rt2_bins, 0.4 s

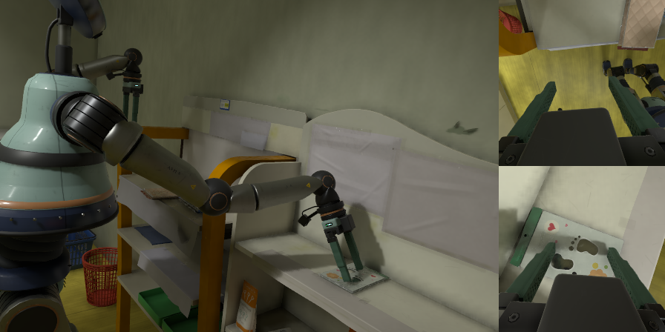R 592 -516 926, 14 -48 -87, -96 -29 1, 79. L 370 405 1186, 0 0 -100, 0 -100 0, 80. Camera -192 -1009 1321, 63 75 -18, 78 -62 11

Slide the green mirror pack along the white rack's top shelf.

0 128 128 124 128 128 128 2 128 128 128 128 128 128 0
